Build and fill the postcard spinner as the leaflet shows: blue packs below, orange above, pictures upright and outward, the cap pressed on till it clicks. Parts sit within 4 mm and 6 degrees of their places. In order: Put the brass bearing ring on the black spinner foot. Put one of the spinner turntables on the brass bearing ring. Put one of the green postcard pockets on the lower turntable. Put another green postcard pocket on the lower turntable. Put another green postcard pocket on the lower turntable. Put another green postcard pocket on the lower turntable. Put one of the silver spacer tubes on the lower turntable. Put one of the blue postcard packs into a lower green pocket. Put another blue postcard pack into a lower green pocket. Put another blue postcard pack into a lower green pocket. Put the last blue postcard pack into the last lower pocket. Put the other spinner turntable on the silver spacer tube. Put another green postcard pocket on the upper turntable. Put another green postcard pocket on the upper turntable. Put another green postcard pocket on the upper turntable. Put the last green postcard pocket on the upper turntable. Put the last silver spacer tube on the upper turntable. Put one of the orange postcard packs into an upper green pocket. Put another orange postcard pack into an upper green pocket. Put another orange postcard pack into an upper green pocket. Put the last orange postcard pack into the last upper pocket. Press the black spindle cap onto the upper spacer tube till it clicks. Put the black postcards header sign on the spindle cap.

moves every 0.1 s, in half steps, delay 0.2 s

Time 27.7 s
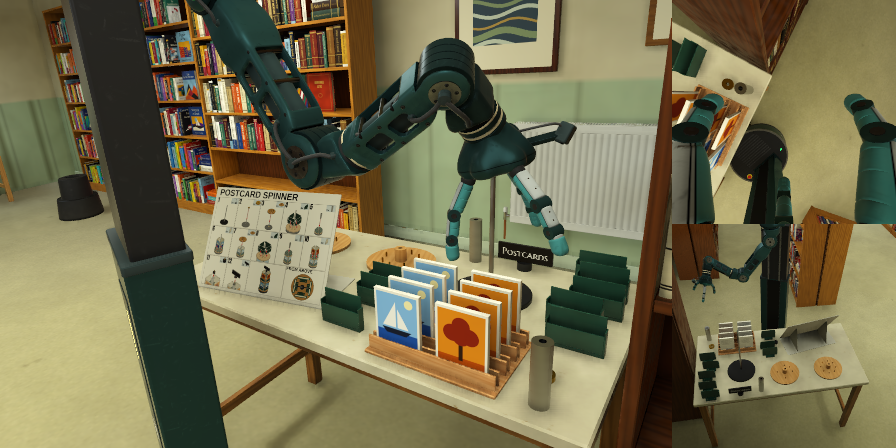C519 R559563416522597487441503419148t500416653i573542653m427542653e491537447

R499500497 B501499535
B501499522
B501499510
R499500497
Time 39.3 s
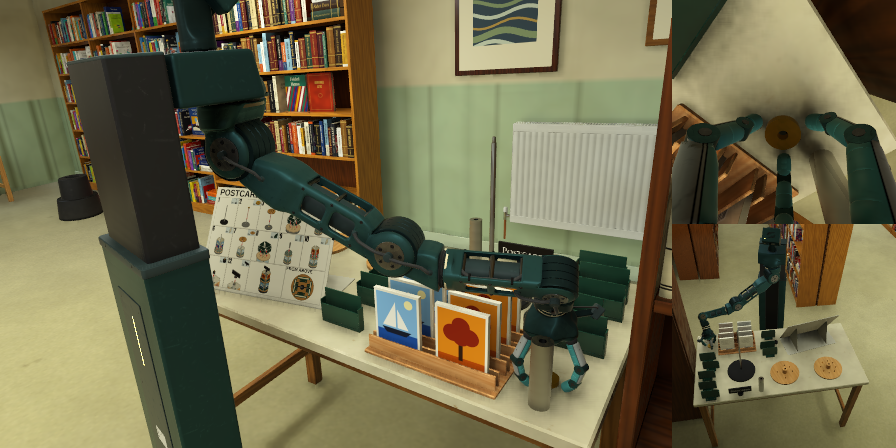C519 R587649445500600500465500406058t500463652i532518652m468519652e520582453

Rt500504500i496498500m504498500
Rt500504500i496498500m504498500
Rt500504500i496498500m504498500
Rt500504500i496498500m504498500
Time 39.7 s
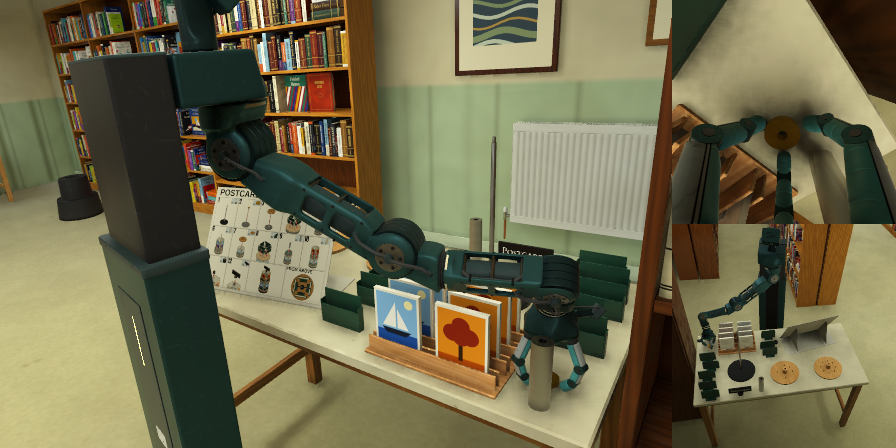C519 R587649445500600500465500406049t500467652i528516652m471516652e520582453

Rt500499500i496498500m504498500
Ri496498500m504498500
Ri496498500m504498500
Rt500501500i498499500m501499500
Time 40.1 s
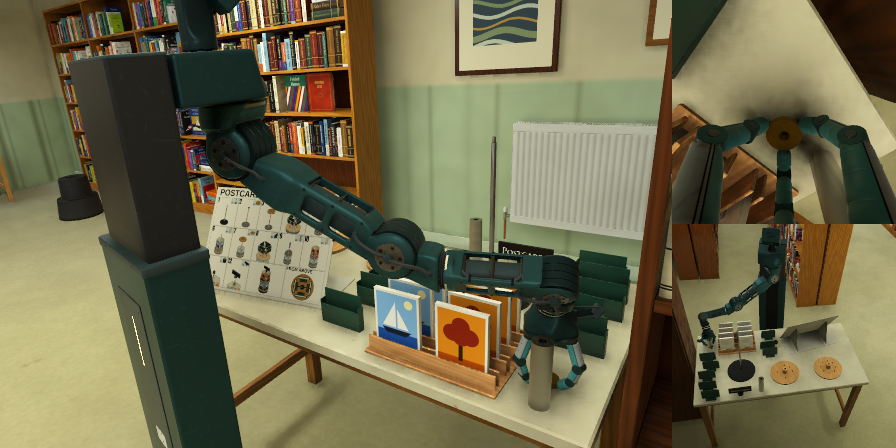C519 R587649445500600500465500406041t500469652i524514653m476514653e520582453

Rt500506499i494497498m505497498
Rt500509498i490494496m510495496
Rt500509497i489494495m511494495
R499498502i489494495
R500488500e499492502
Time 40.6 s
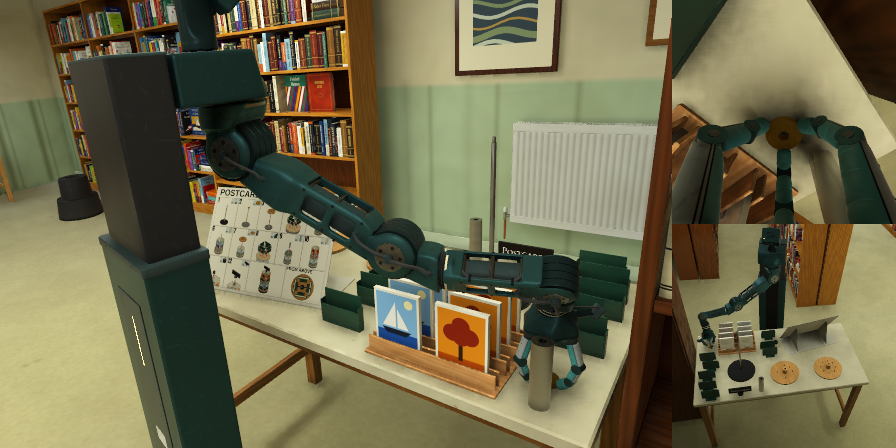C519 R587649445500600500465500406037t500472652i523513652m477513652e520583453

R500472500t500506498e500474500
R500458500e500460500
R500454500e499458502
R500462500e500460500
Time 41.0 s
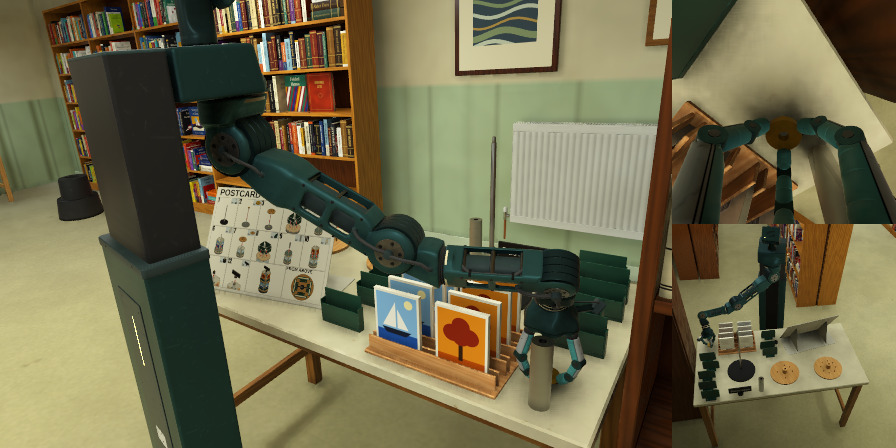C519 R587643445500600500465500406037t500472652i523513652m477513652e520578453

R500478500e500474500
Re500490500
hold
hold
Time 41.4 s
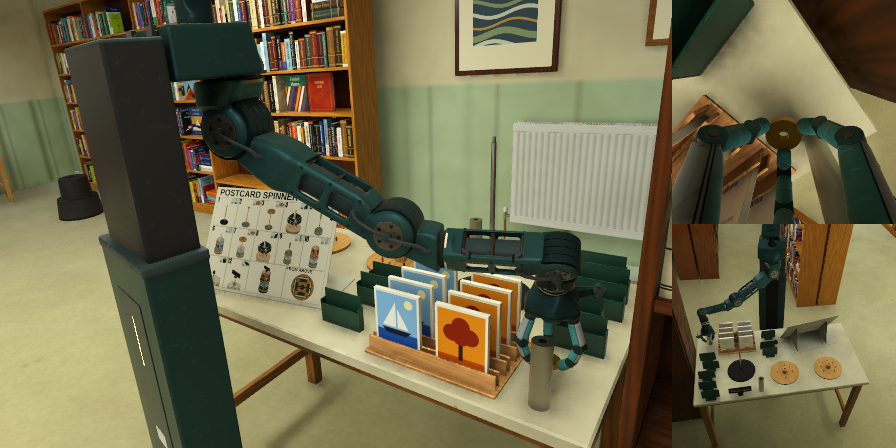C519 R587639445500600500465500406037t500472652i523513652m477513652e520573453

hold
R500480503
R502462504
R505440511497500500500
R508422520
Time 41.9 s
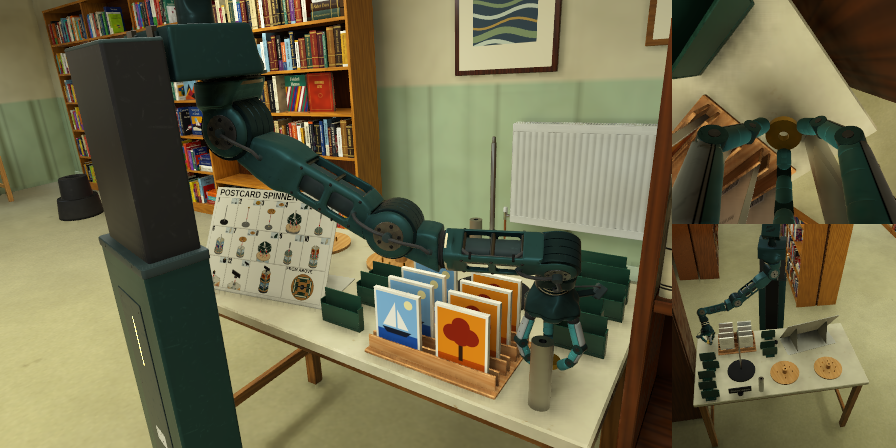C519 R587635446500600500465500406037t500472652i523513652m477513652e519573453

R516404536496498502500
R523394548497498505500i490495496
R527392556494500505500
R526394557495500504500
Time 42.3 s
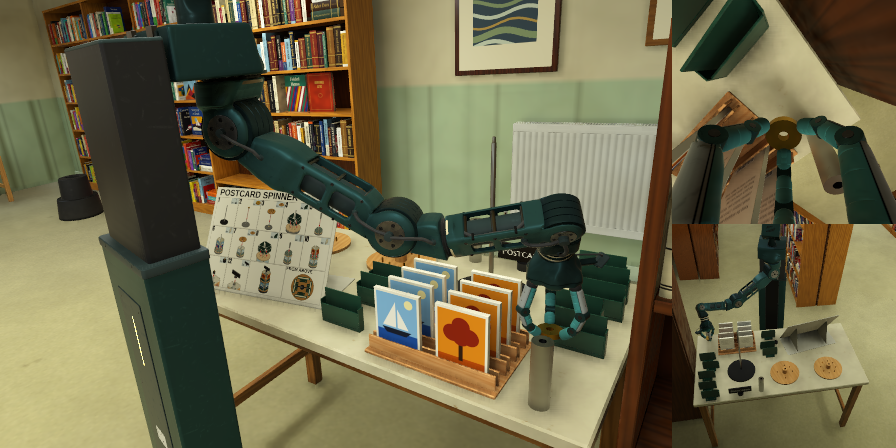C519 R589619451499600498466498406037t500472652i523513652m477513652e523570457

R525394562495500504500i490496496m511495496
R522394562496502502500t500507498i490496496
R519396567496504502500i490496496
R516398568496504502500i489496496
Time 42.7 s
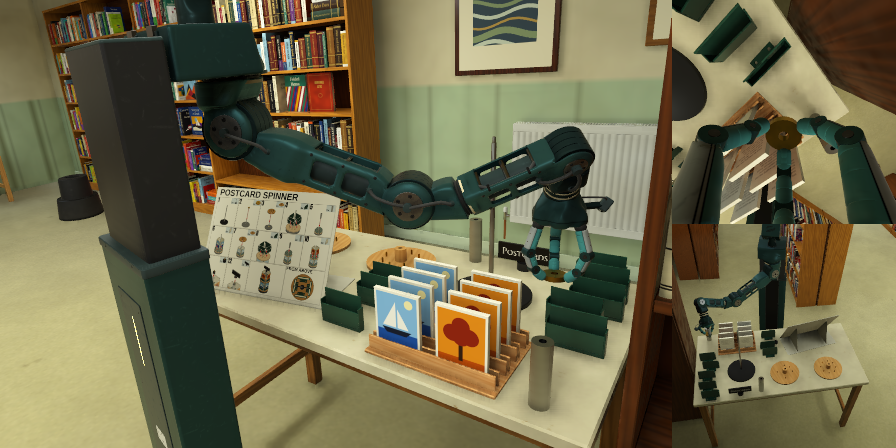C519 R595597463496600494465493406037t500472652i523513652m477513652e531558464

R514398571496504502500i489496496m511495495
R508400575497504500500i489496496m511495495
R505402577498506499500i489496496m511495495
R501404579498506499500i489496496m511495496
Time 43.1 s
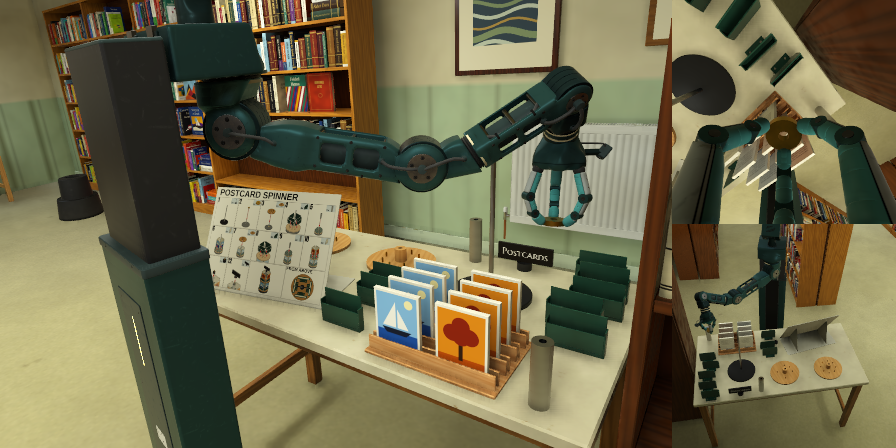C519 R598573480495599491462490408037t500472652i523513652m477513652e536543473

R495406580498506499500i489496496m511495496
R491408582500508497500i489496496m511495496
R486410586502508497500i489496496m511495496
R482414588502508497500i489496496m511495496
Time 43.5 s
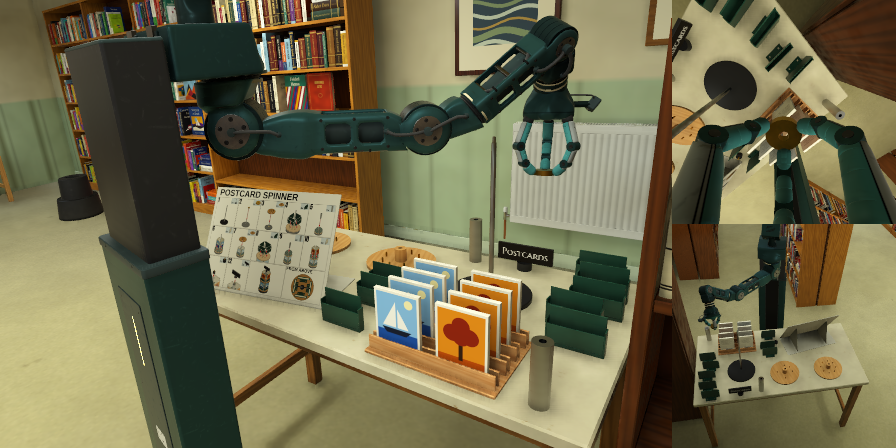C519 R598553496495599490458489410037t500472652i523513652m477513652e537530484

R476418589502508497500i489496496m511495496
R471422592505510496500i489496496m511495496
R466432593508510496500i489496496m511495496
R464444592509508494500i489496496m511495496
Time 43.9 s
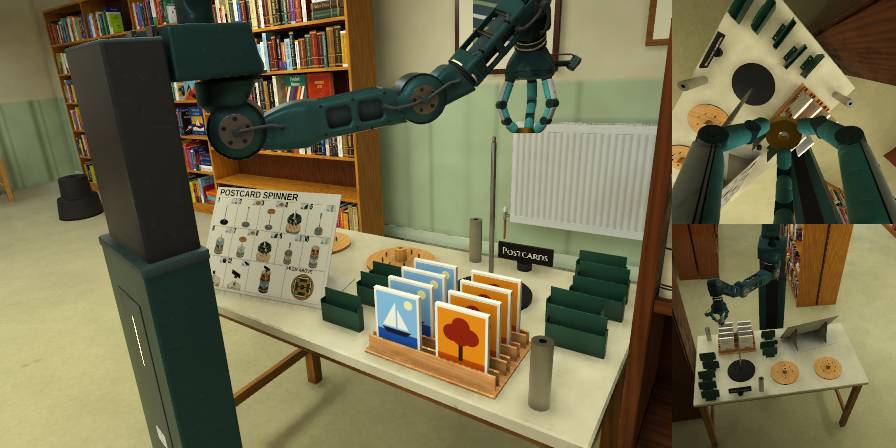C519 R594538513497600492453491412037t500472652i523513652m477513652e536518495

R469476578510506497500t500507497i489497496m511495496
R476508561510506497500i489497496m511495496
R489528534i489497496m511495496
R495530514i489497496m511495496
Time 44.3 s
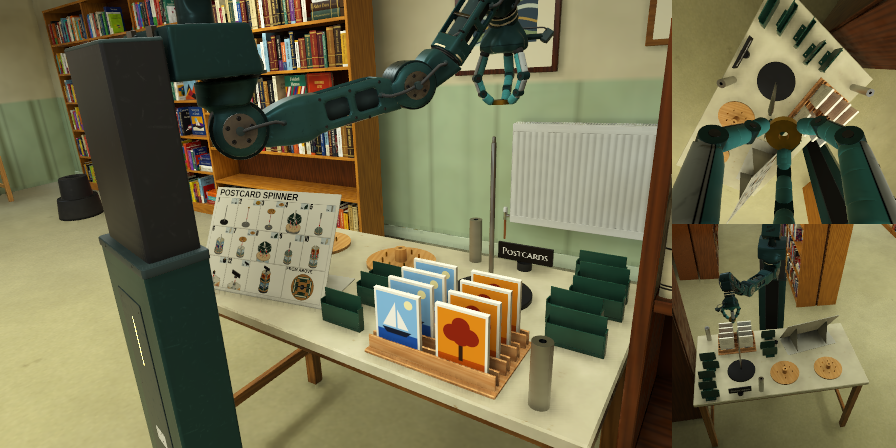C519 R587530532500600499447499415037t500472652i523513652m477513652e534520504

R499518502i489497496m511495496
R498506499i489497496m511495496
Ri489497496m511495496
Ri489497496m511495496
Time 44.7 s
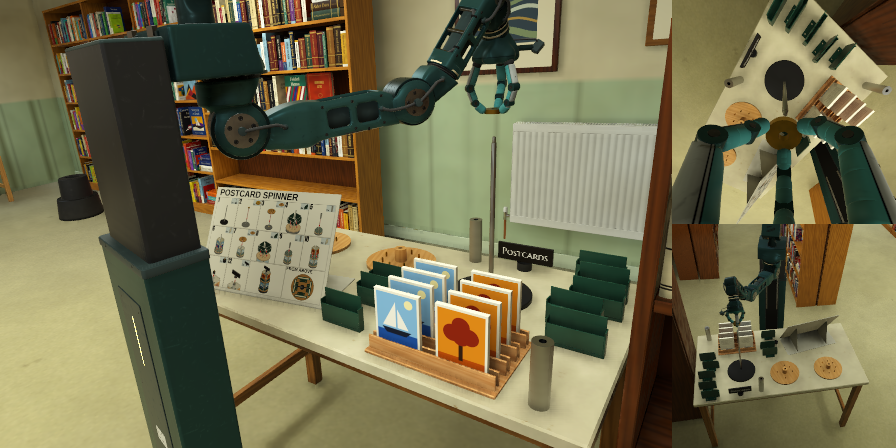C519 R586534534500600500446500416037t500472652i523513652m477513652e534525506

R501502498i489497496m511495496
R501512498502500501500i489497496m511495496
R501524498i489497496m512495496
R501534496i489497496m512496496
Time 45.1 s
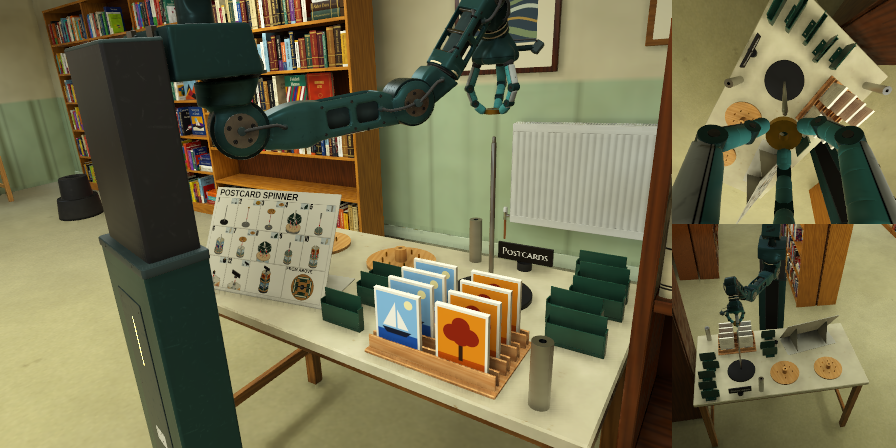C519 R586535534500600500447500415037t500472651i523513652m477513652e534526505

R501536496i489497496m512495496
R501534498i489497496m512496495
R500528500502500501500i489497496m512496495
R500522500i489497496m512496495
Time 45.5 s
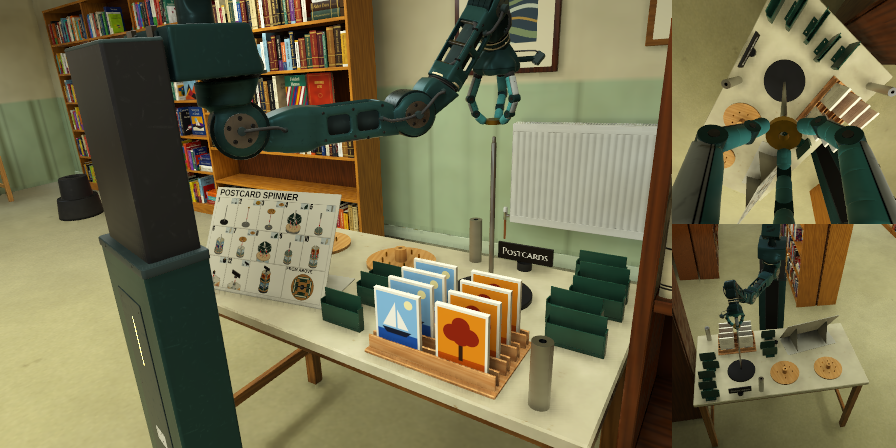C519 R587542534500600501446501416037t500472652i523513652m477513652e534533505

R498520499i489497496m512496496
R497520500i489497496m512496496
R499518502i489497496m512496496
R500518500i489497496m512496495
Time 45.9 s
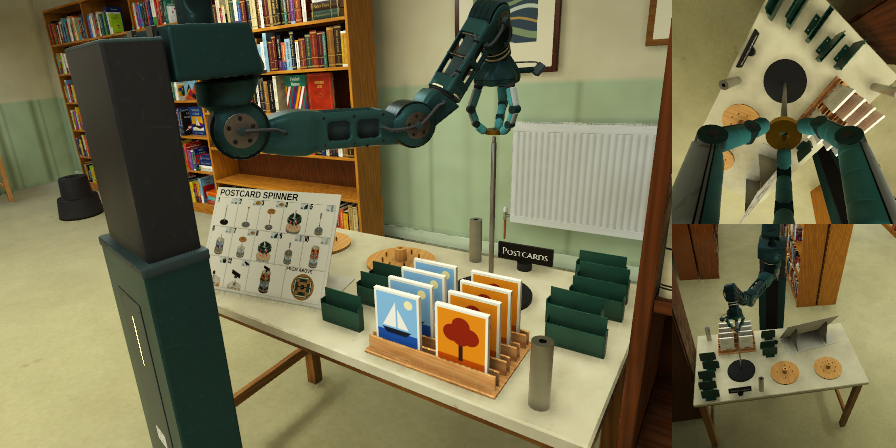C519 R587547533499600502446501416037t500472652i523513652m477513652e533537504

R500520500i489497496m512496495
R500526500i489497496m512496495
R500530500i489497496m512496495
R500532500i489497496m512496496
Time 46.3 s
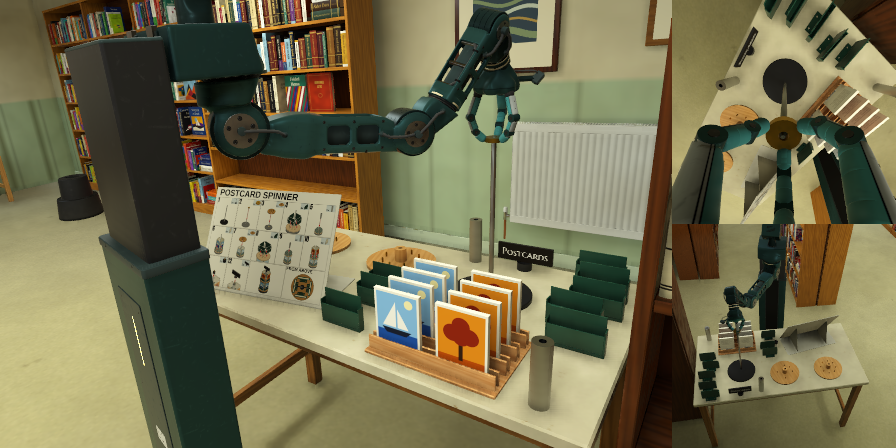C519 R587551534499600502446501416037t500472651i523513652m477513652e533541504

R500526500i489498496m512496496
R500516500t500506498i489498496m512496496
Ri489498496m512496495
R498500499i489498496m512496495
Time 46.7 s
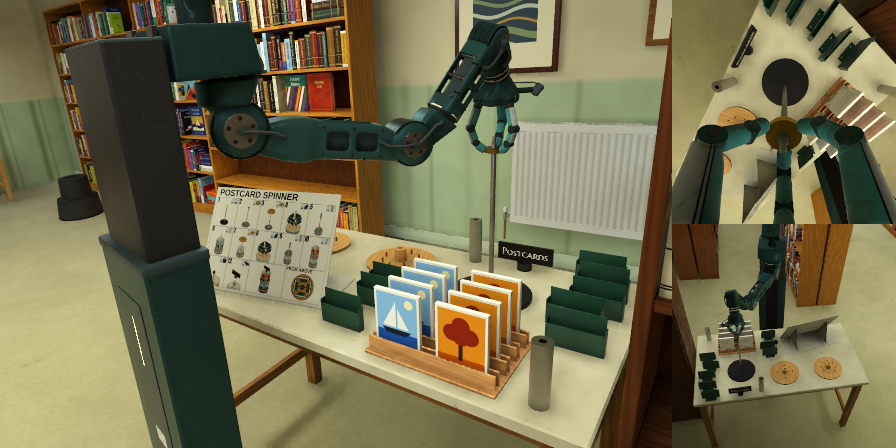C519 R587557534499600502446501416037t500472651i523513652m477513652e532546504

Ri489498496m512496495
Ri488498496m512496495
R500500500i488498496m512496496
R501504498508500503500i488498496m512496496
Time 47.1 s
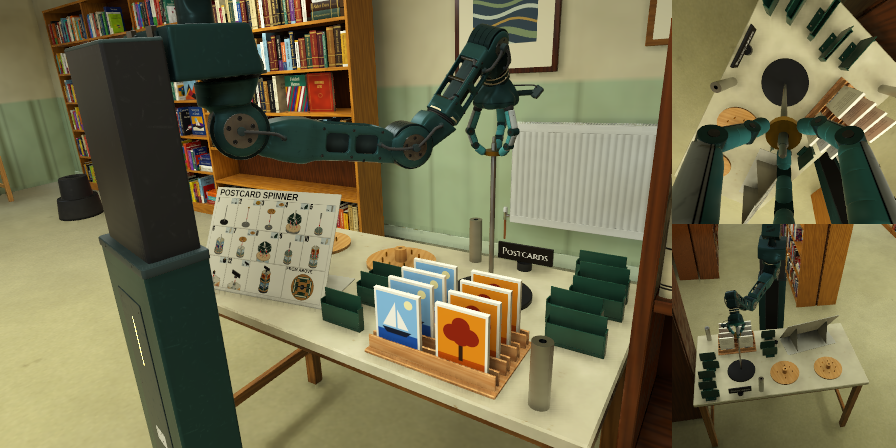C519 R586558534499600502446501416037t500472652i523513652m477513652e532546504

R502512497516500509500i488498496m512496496
R503518495522500513500i488498496m512496495
R502520494528500515500i488498496m512496495
R502522494531500515500i489498496m512496495
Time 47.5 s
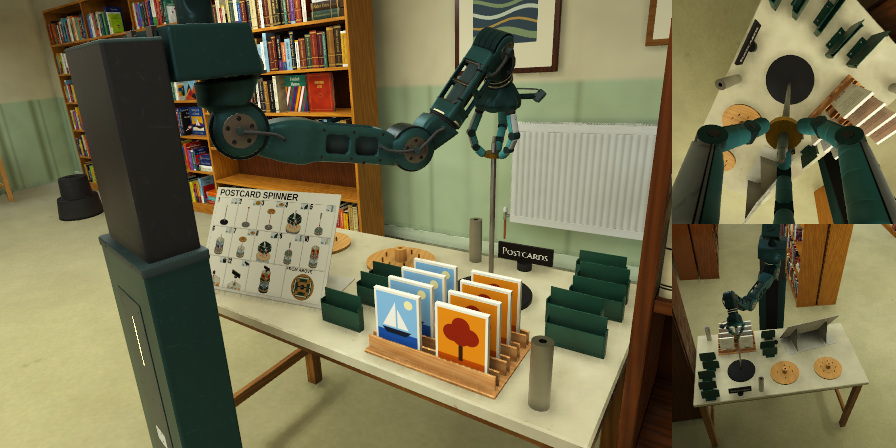C519 R587560534494599511446506416037t500472652i523513652m477513652e533548500

R502526494530500516500i489498497m511496496
R503528495529500518500i490499497m512496496
R503530495526500516500i490499498m512496496
R501540498517502510500i490499498m512496496
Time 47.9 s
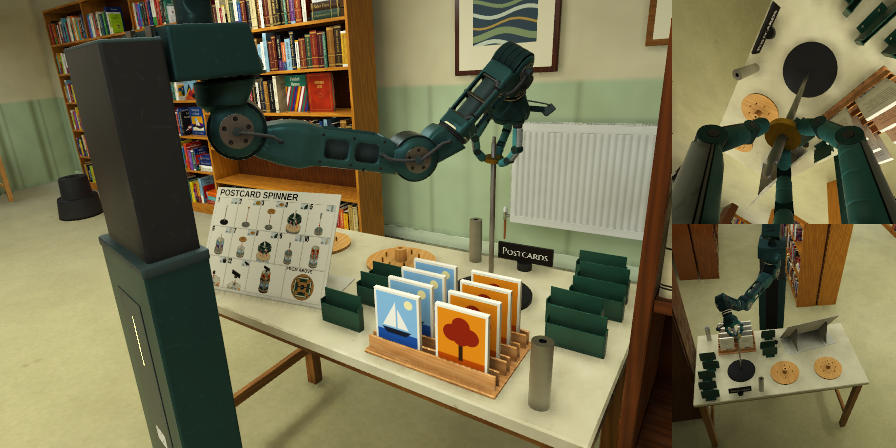C519 R587563533483593532445518419037t500472652i522513651m476514652e533551492

R500552500i491500498m512495495
R500566500503504502500i490499498m513495495
R500574500502504501500i490499497m514495495
R500578500500506500500i490499497m513495495
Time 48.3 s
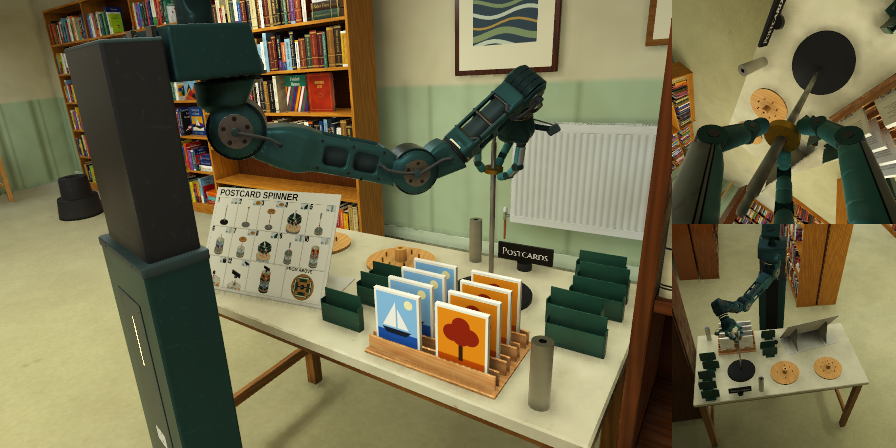C519 R587573533480589540443522421038t500472652i522513652m476514652e531558489

R500578500500506500500i490499497m513495495
R500578500500506500500i490499497m513495495
R500578500500504500500i490499497m513495495
R500578500498504499500i490499497m513495495
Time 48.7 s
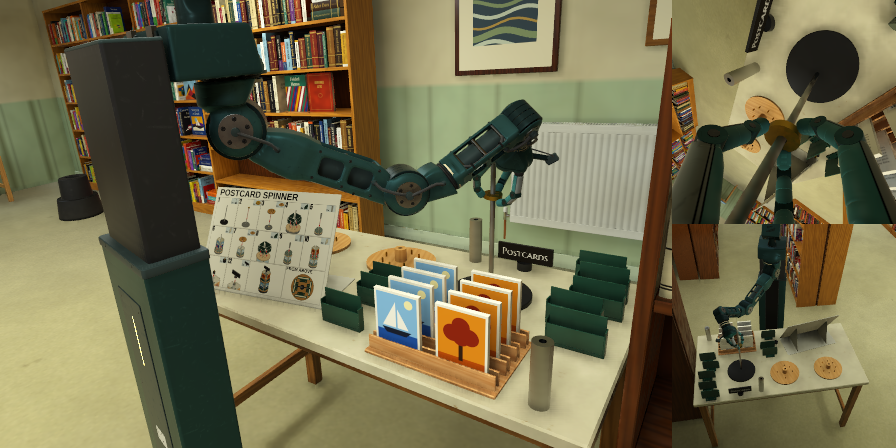C519 R587591533481589541439522424038t500472652i522513652m476514652e527568489

R500578500500506500500i490499497m513495495
R500578500500506500500i490499497m513495495
R500578500500506500500i490499497m513495495
R500578500498506499500i490499497m513495495
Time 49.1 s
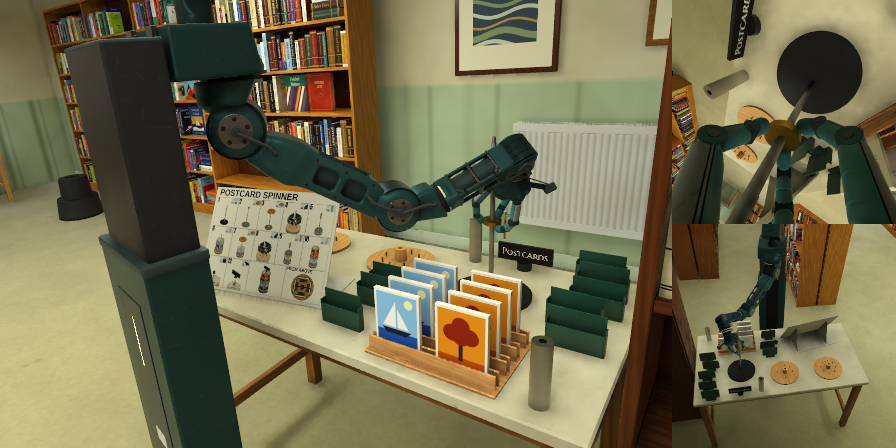C519 R587606533482589542437522426038t500472652i522513652m476514652e523576488

R500578500500506500500i490499497m513495495
R500578500500506500500i490499497m513495495
R500578500501506498500i490499497m513495495
R500578500i490499497m513495495
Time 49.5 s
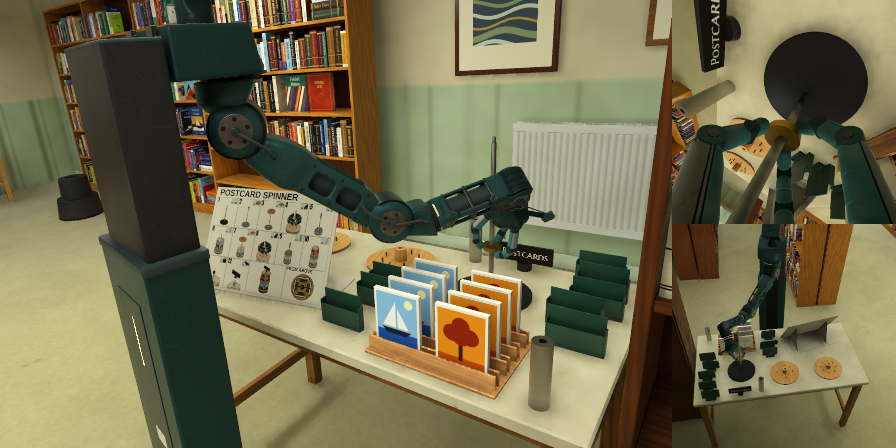C519 R587622533484589542434522428038t500472652i522513652m476514652e519580488

R500572500498504499500i490499497m513495495
R500556500498504499500i490499497m513495495
R500540500500504500500i490499497m512495495
R500520500i490499497m513495495
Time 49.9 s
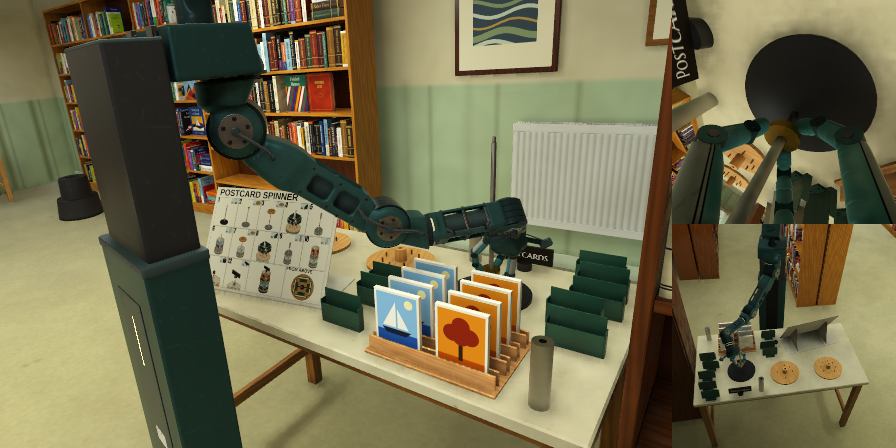C519 R587637533486590542432522430038t500472652i522513652m476514652e518582488

R500506500i490499497m513495495
Ri490499498m512495496
Ri490499498m512495496
Rt500505499i493500498m510497497
Rt500502500i498500499m503499499
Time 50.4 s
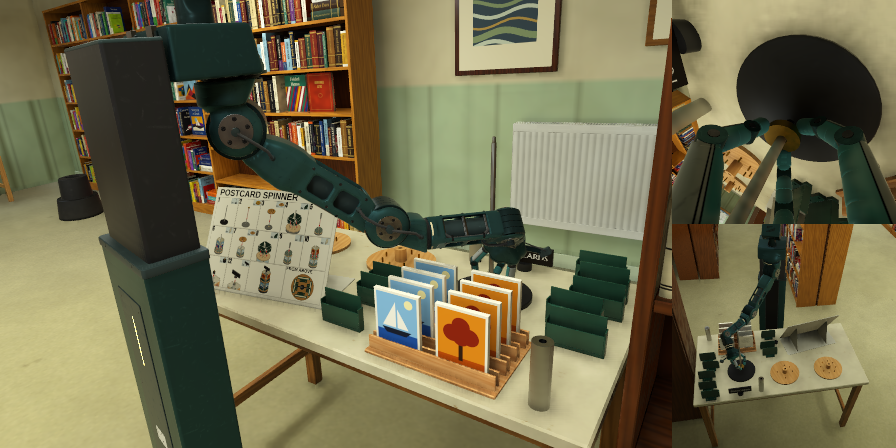C519 R587640533486589543431522431038t500472652i522513652m476514652e518582488

R500498500t500499500i500500499m499500500
Rt500499500i501501500
Rt500498500i501501500m499501500
R500498500t500497500i502501500m498501500
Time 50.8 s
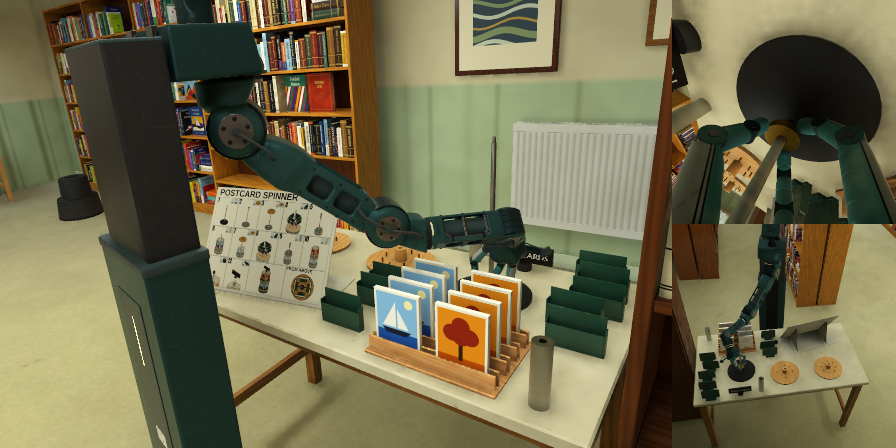C519 R587639533486589543431522431041t500471652i524514652m475515652e518582488

R500496500t500494500i505503500m495503500
R500494500t500496500i507504500m495503500
Rt500497500
R500498500i503502500
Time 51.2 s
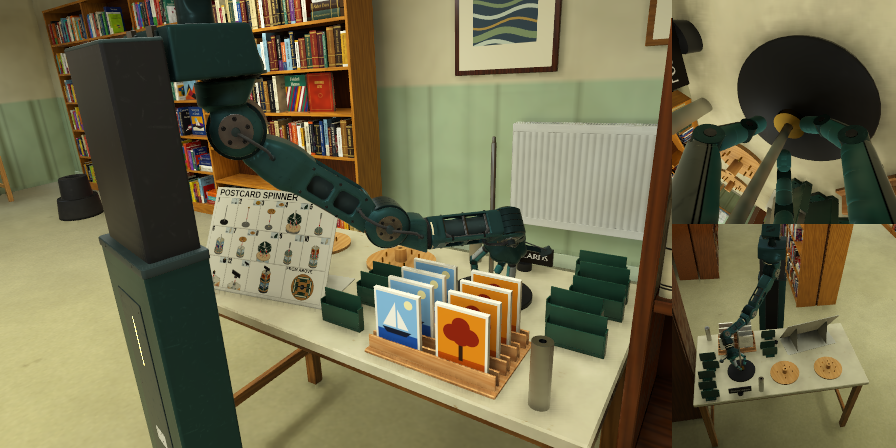C519 R587639533486589543431522431050t500466652i528516652m471517653e518582488

hold
hold
hold
R500484500
R500468500
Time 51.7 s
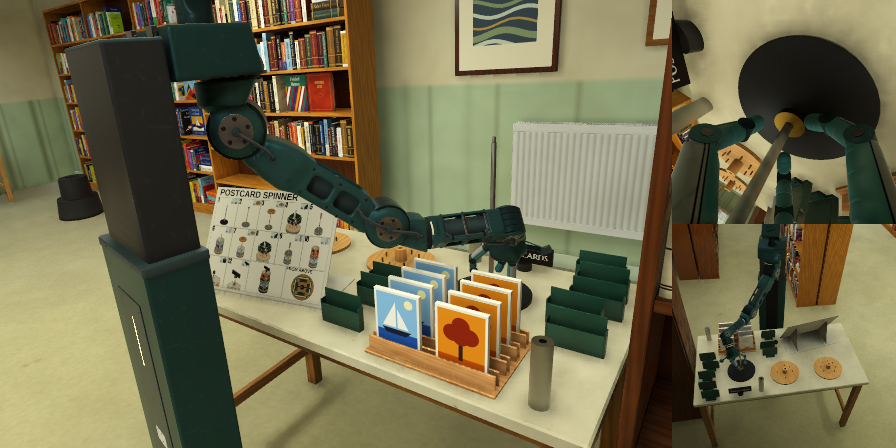C519 R587638533486589543431522431055t500465652i532518653m469518653e518582488

R501462496
R503468490
R509482470
R517494448t500502500i498499500m502499500
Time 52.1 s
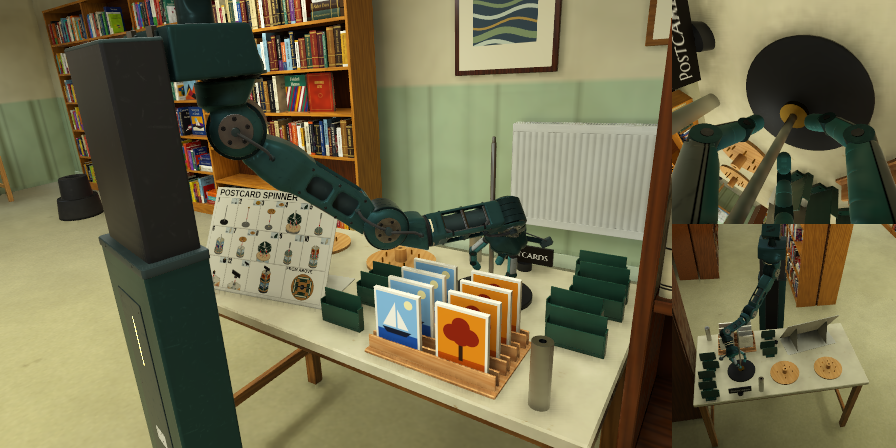C519 R587631531486589543431522431055t500465652i531518652m469518653e517583487

R521498429i496498499m504498499
R522496420t500501500i498499500m502499500
R507488431500496503500t500502500i497498499m503498499
R484478450499494504500t500505499i493496498m507496498
